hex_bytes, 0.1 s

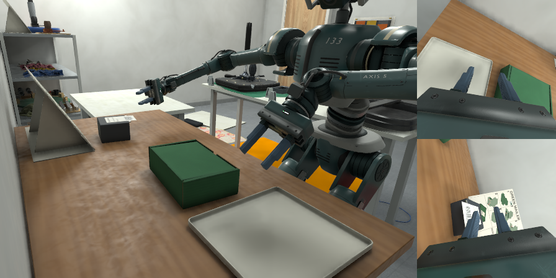R -276 247 1163, -46 13 -88, -16 -98 -6, 33. L 109 234 554, -66 68 -34, -60 -20 77, 55. Base. Camera 399, 1 34 94, 100 -3 0

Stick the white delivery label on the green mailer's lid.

7D37658187F77F07F8B3F8008008008008008007FD800800800
